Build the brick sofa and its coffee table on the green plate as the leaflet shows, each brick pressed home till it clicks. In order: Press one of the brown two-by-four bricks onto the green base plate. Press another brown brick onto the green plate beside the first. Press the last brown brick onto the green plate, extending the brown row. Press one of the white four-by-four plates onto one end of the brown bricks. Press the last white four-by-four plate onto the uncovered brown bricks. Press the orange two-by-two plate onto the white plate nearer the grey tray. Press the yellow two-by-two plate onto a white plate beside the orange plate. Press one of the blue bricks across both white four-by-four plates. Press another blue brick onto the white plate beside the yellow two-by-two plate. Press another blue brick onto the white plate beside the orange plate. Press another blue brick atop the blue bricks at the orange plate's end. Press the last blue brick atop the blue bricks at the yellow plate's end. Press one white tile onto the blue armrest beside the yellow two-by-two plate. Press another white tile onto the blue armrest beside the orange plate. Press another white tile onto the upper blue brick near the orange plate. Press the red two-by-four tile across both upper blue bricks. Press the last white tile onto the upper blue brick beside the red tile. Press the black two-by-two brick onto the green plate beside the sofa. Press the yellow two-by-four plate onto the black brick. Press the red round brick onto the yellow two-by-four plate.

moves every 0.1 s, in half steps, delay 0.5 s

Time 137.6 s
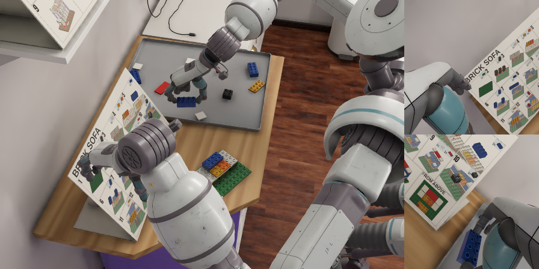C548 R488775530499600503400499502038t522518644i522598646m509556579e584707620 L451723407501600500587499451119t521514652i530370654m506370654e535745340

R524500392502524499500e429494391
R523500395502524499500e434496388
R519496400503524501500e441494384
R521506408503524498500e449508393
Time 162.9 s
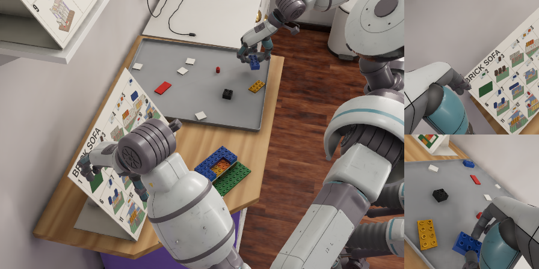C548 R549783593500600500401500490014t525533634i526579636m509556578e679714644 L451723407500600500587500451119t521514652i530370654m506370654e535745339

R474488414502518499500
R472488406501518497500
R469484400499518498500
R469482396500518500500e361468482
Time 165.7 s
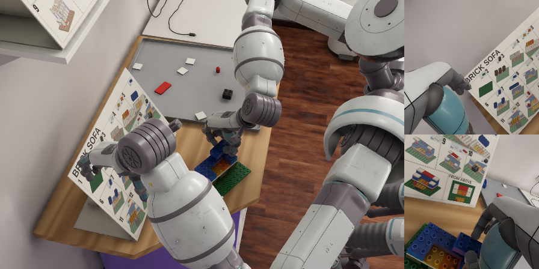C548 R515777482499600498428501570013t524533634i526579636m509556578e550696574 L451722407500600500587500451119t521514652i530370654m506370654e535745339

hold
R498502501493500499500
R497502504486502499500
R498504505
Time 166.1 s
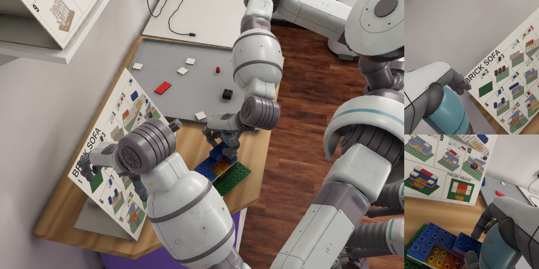C548 R514779482499600497430501572013t524533634i526579636m509556578e549697573 L451722407500600500587500451119t521514652i530370654m506370654e535745339

R499504503496500500500
hold
R499502498
R500502500
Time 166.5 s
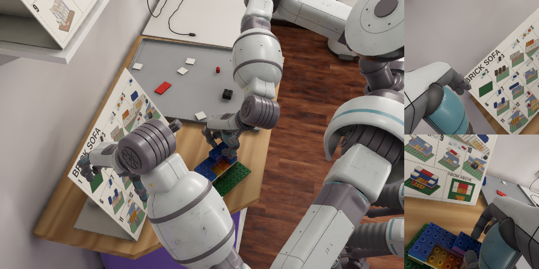C548 R514779481500600494430504572013t526533634i527579636m509556578e549698574 L451723407500600500587500451119t521514652i530370654m506370654e535745339

hold
hold
R499500503500496500500
R499498503500492500500
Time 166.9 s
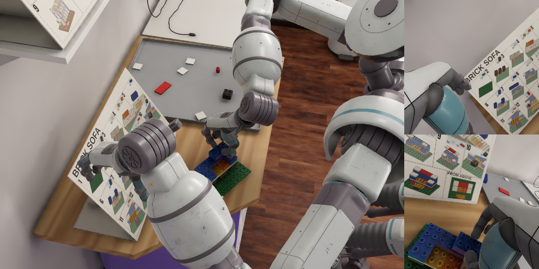C548 R514779482500600491430506572013t526533634i527579636m509556578e550700577 L451723407500600500587500451119t521514652i530370654m506370654e535745339

R500498504
hold
hold
R502502499
R502504499
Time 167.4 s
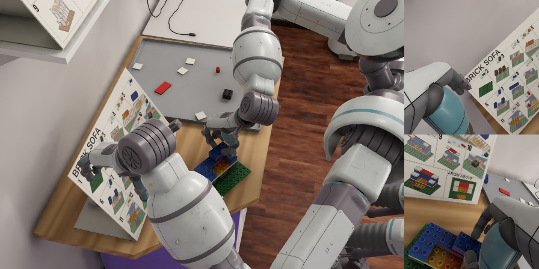C548 R514779482500600491429506570013t526533634i527579636m509556578e551700577 L451723407500600500587500451119t521514652i530370654m506370654e535745339

R500506500
hold
hold
hold
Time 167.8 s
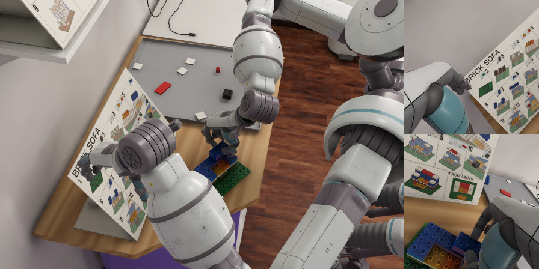C548 R514779482500600491428506569013t526533634i527579636m509556578e551700579 L451723407500600500587500451119t521514652i530370654m506370654e535745339

R499504498t500515493i502484492m500500501
Rt500517492i502482491
R500504496i503482491
R500506496
R499512498
R500516500
R498524501e497506495
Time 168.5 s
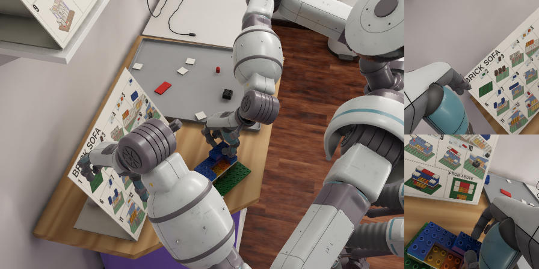C548 R514779482500600491428506569013t525533634i526579636m509556579e551700579 L452722407500600500587500451119t521514652i530370654m506370654e535745339

R498530501
R498530501
R498530501
R498530501
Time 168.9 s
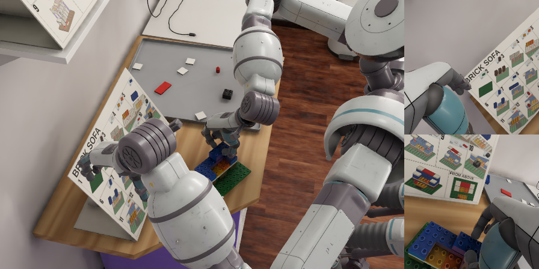C548 R514780482500600491428506569013t526533634i527579636m509556579e551701578 L452722407500600500587500451119t521514652i530370654m506370654e535745339

hold
hold
R497514502t500509497i501490496
R497502504t500500501i500499500
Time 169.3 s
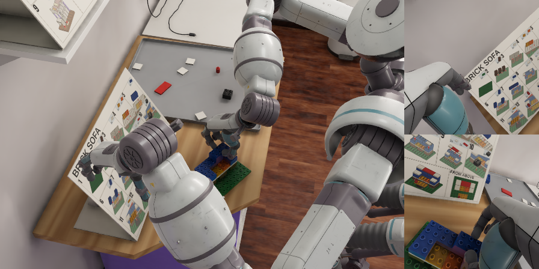C548 R514781482499600491428506569014t526534633i527580636m509556579e551701578 L452722407500600500587500451119t521514652i530370654m506370654e535745339

R497498504t500499500i500501500
R498496501
R499488503t500498500i500501500
R498480505t500498500i500501500
R494474517500492500500t500495500i499506500m500499502
R487476530500482500500t499492500i498510499m500499507e527476540
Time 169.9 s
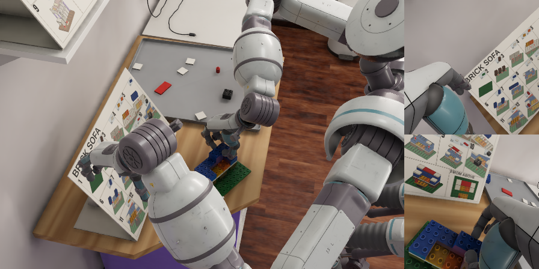C548 R514781482500600491428506569014t526534633i527580636m509556579e551701578 L452723407500600500587500451119t521514652i530370654m506370654e535745339

R481480548501472502500m500498509
R475484562499466503500t499497500m500499509
R470490572498462501500m500500507
R465496577498462501500e567506595
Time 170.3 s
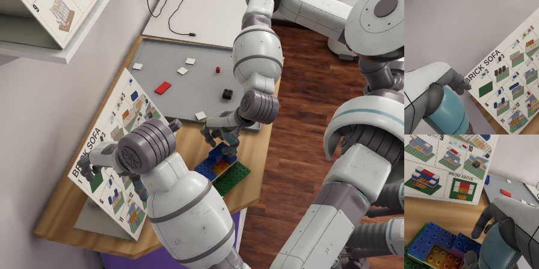C548 R514778483500600491428506569016t526532633i527581636m509556579e551700579 L451722407500600500587500451119t521514652i530370654m506370654e535745339

R462500579499462503500e569510590
R459500578499464503500m500500501e568512581
R456502580499464503500m500500501e568518576
R453504579499462503500e562524566
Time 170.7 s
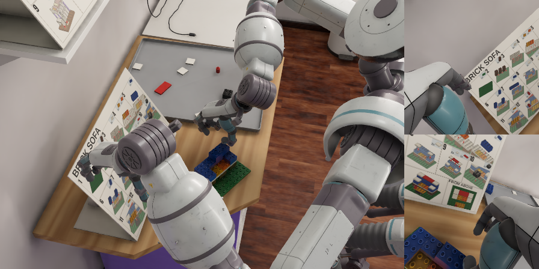C548 R510774491501600492417505555028t525524633i525591635m509554588e559696591 L451722407500600500587500451119t521514652i530370654m506370654e535745339

R446500576499462503500e556518555
R444504573499464503500e549518546
R442506567499464503500e538520536
R438508565499464503500e525526525
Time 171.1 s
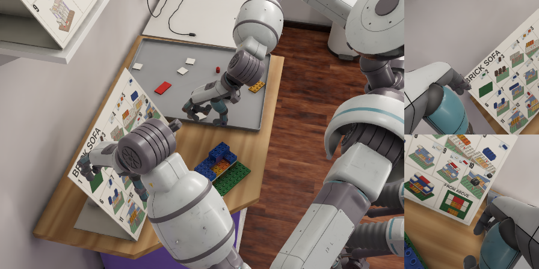C548 R503773507502600492405505531027t524525633i525591635m509554592e573698608 L451722407500600500587500451119t521514652i530370654m506370654e535745340

R429514558499462503500e509524511
R425516551499462503500
R421514542499464503500
R419516536499464503500
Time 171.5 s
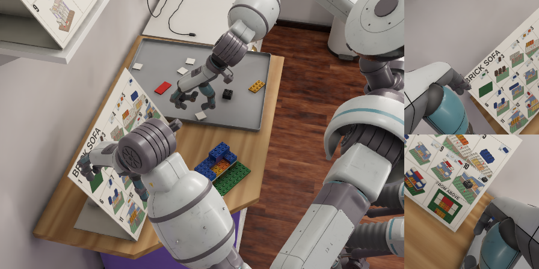C548 R493774523503600494400504504027t524525633i525591635m509554593e584701619 L452722407500600500587500451119t521514652i530370654m506370654e535745339

R417516533500464504500
R415516529500464504500e457548469
R415516525502464503500e449546458
R417514519503462505500e441548448
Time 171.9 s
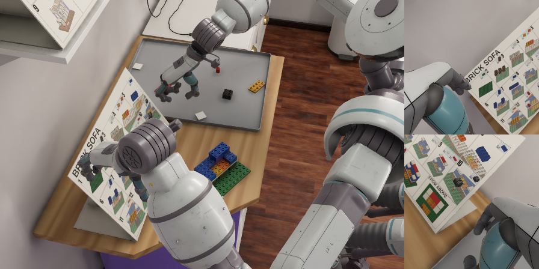C548 R479776535504600495403503477027t524525633i525591635m509554593e586706622 L451722407500600500587500451119t521514652i530370654m506370654e535745339

R425516514503462505500e444548445
R434516510503464505500e443542440
R447518504502466503500e451536441
R460522502502470503500e459530447
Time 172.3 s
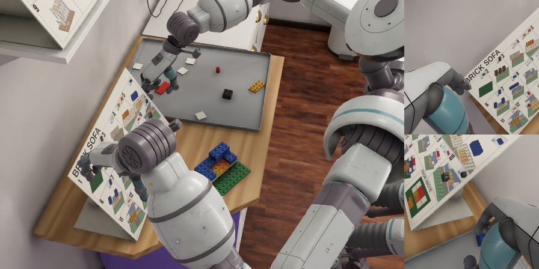C548 R462779543504600496412501452027t524525633i525591635m509554593e579715617 L451722407500600500587500451119t521514652i530370654m506370654e535745339

R475522500502476503500
R488520500502482503500
R497514499
R500508500
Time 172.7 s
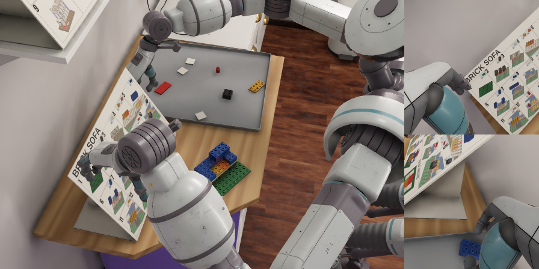C548 R446782546502600498428500430027t524525633i525591635m509554593e567725606 L451722407500600500587499451119t521514652i530370654m506370654e535745339

hold
hold
hold
R499512503500498500500t500502500i500499500
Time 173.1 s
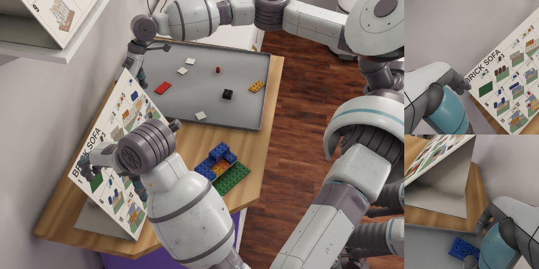C548 R440786546500600499443500418027t524525633i525591635m509554593e560731597 L451723407501600500587499451119t521514652i530370654m506370654e535745339

R501524502t500505500i500495500
R501524502
R500512500t500504500i501495500
Rt500503500i501495500
R500500500i501495500
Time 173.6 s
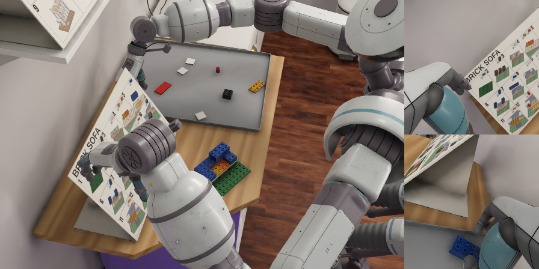C548 R440787546500600500443500418027t524525633i525591635m509554593e560731597 L451723407500600500587500451119t521514652i530370654m506370654e535745339

Rt499502500i500496500
Rt499502500i500496500
Rt499503500i500496500
Rt500504500i500496500
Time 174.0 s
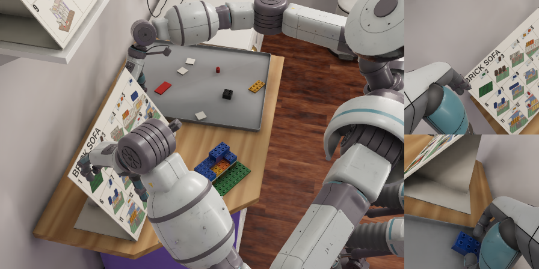C548 R440791547500600500444500417020t525529633i525586635m509554593e560734596 L451723407500600500587500451119t521514652i530370654m506370654e535745339

Rt501500500i500500501
Rt501503499i501497499m500500499
R500498500t501507497i501493496m500499496
R500490500t501510496i502490495
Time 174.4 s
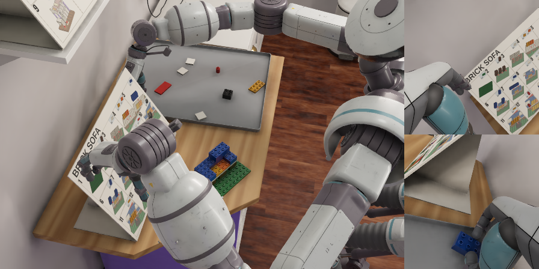C548 R440791547500600500444500417015t524532633i526581635m509554593e560734596 L451722407500600500587500451119t521514652i530370654m506370654e535745339

R500480500m500500496
R500472500t501511496i502489496m500500496
R500468500m500500496e498478501
R500468500m500500496
R500474500
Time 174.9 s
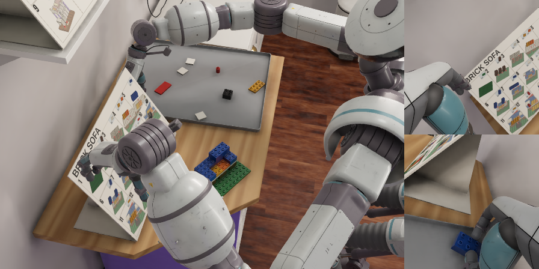C548 R440791547500600500444500417012t524534634i526580635m509554591e560734596 L451723407500600500587500451119t521514652i530370654m506370654e535745339

R500484500m500500496
R500492500
Rm500500496
hold
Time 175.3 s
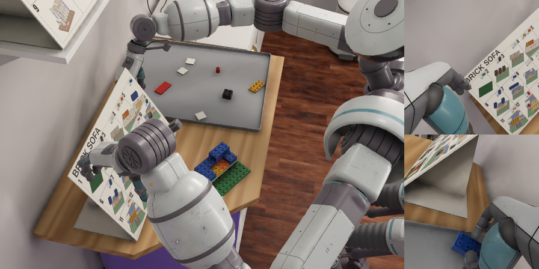C548 R440785547500600500444500417012t525534634i526579636m509554586e560731597 L451722407500600500587500451119t521514652i530370654m506370654e535745339

Rt500511495m500501498
hold
R507496501500508500500
R516492500500516500500
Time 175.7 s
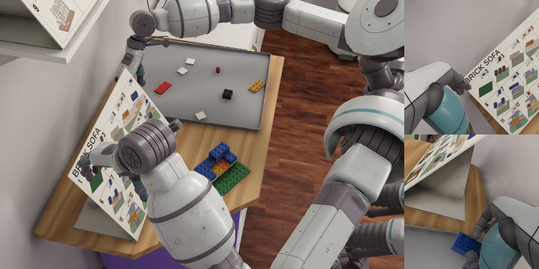C548 R440782547500600500444500417012t525534634i526579636m509554581e560729597 L451723407500600500587500451119t521514652i530370654m506370654e535745339

R530490499502526499500
R544492496500532500500e546468557
R561490493500534500500e554458564
R575488487499534498500e561452564
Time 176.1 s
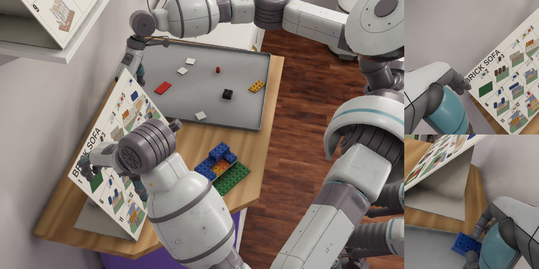C548 R440782547500600500444500417013t524534634i526579636m509555579e560729597 L451723407500600500587500451119t521514652i530370654m506370654e535745339

R587486479497534499500e564448560
R593482473497534499500e562444552
R599478467499534498500e555438540
R600476462499534498500e546440529
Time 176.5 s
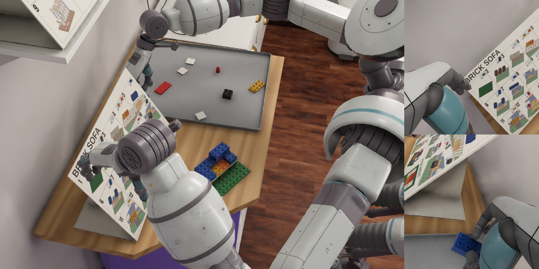C548 R447780546500600500428500430013t524534634i526579636m509555579e566725605 L451723407500600500587500451119t521514652i530370654m506370654e535745339

R594474451499536498500
R588476441498536497500
R577478429500534496500e496462489
R568482416501534497500e475462473
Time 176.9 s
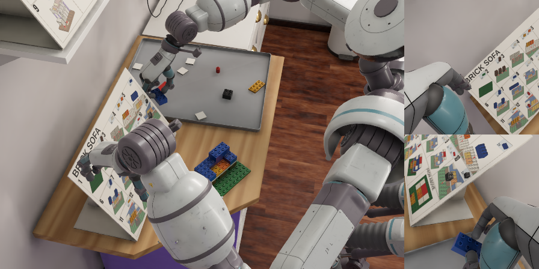C548 R465777542500600500413500450013t524534634i526579636m509555579e579714618 L451723407500600500587500451119t521514652i530370654m506370654e535745339

R554486405501534497500e454466455
R546490398499536498500e440474442
R538498396499536498500e428474426
R531500393501534497500
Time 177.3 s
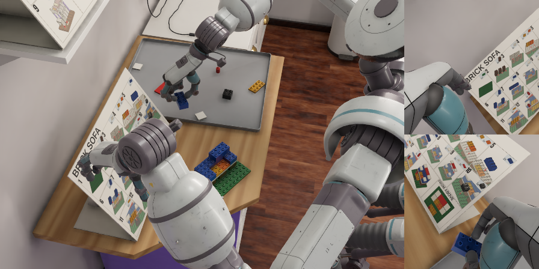C548 R485772531500600499404500474013t524534634i526579636m509555579e587703622 L452722407500600500587500451119t521514652i530370654m506370654e535745339

R524500392501534497500
R520500392502534499500e419482392
R517500399502534499500e426482388
R513500405500534500500e433488386
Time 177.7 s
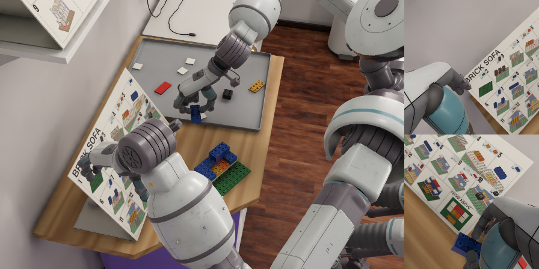C548 R496770511500600498400500499013t524534634i526579636m509555579e580696615 L452723407501600500587499451119t521514652i530370654m506370654e535745339

R508504417500536500500e443496394
R506506430500534500500e448524408
R505516451500534500500e454554427
R506528469499534498500
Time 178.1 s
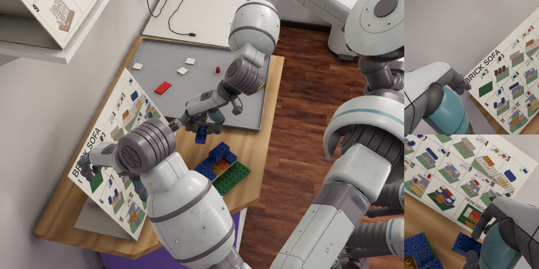C548 R501770489500600497403501523013t524534634i526579636m509555579e563692595 L451722407501600500587499451119t521514652i530370654m506370654e535745339

R501530486500532500500
R499524494502528499500
R501518497502522499500
R502512499500516500500
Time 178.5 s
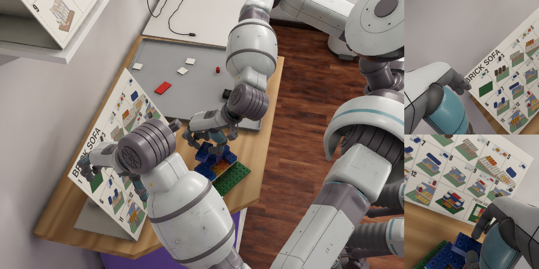C548 R502770473499600497412501547013t524534634i526579636m509555579e551693574 L451722407501600500587499451119t521514652i530370654m506370654e535745339

R501508502500510500500
hold
hold
hold
